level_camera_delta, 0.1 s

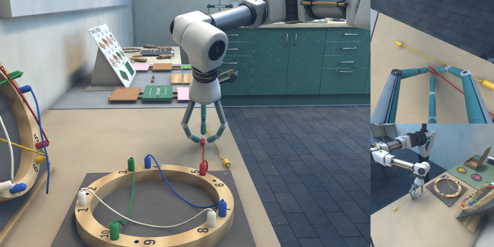R 49 355 932, 1 91 42, -2 42 -91, 23, tips 0 -17 199, 15 9 199, -16 9 199. Base. Camera 1145, 0 32 95, 100 0 0

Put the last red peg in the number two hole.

R498514504500500500501t500500500i500500500m500500500 B500500500
